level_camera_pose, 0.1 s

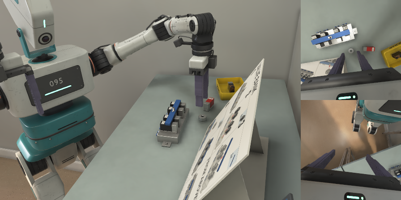R -396 338 585, 0 100 0, 77 0 64, 128. L 140 442 803, 0 100 0, 43 0 90, 50. Base. Camera 532, -4 47 88, 100 9 0
R401585396500600500577500564128 L535611451500600500543500590050 B500500500

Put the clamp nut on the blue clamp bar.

L535617451500600500540500591050
